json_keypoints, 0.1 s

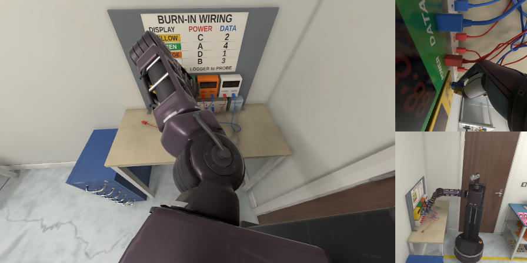R 345 -623 141, 91 -39 -12, -4 20 -98, 0, tips 12 30 104, 13 49 107, 6 38 53, -9 36 47, -19 35 43. Base. Head -78 52. Camera 65 -74 609, 13 -60 -79, -98 -21 0
{"arm": {"points": [235.3, -576.9, 154.7, 345.4, -625.4, 150.5, 344.6, -621.3, 130.6], "thumb": [11.7, 30.5, 104.1], "index": [13.0, 49.1, 106.7], "middle": [5.7, 37.7, 52.9], "ring": [-8.6, 36.2, 47.3], "little": [-18.6, 35.4, 43.0]}, "base": [0.0, 0.0, 0.000], "head": [-1.360, 0.909]}

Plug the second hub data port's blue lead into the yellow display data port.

{"arm": {"points": [238.8, -584.1, 156.5, 348.7, -633.1, 152.9, 348.0, -629.2, 133.3], "thumb": [19.9, 60.2, 89.2], "index": [20.5, 14.1, 86.4], "middle": [5.7, 37.4, 53.3], "ring": [-8.7, 36.4, 47.1], "little": [-17.8, 34.6, 43.0]}, "base": [0.1, -0.2, 0.000]}
